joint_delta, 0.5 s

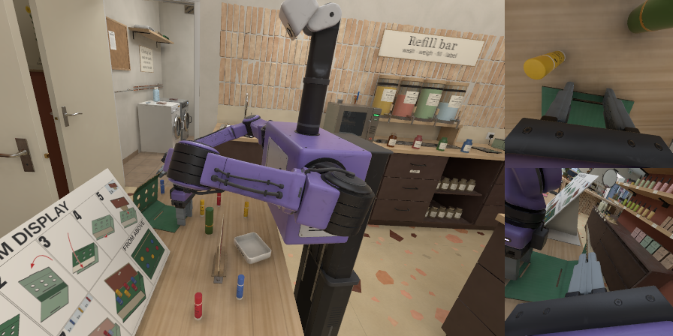R joints 80 89 78 106 15 -54 49, 490 -275 145, 41 90 -16, 78 -26 57, 2. L joints 98 -15 67 74 84 82 -138, 392 -163 15, -2 1 -100, 32 95 0, 49. Torso joints 775. Base. Camera 308 599 512, -18 -92 -36, -98 16 9

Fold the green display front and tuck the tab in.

R473485462480639390078498 L484495491482502497492501 T499 B500500500
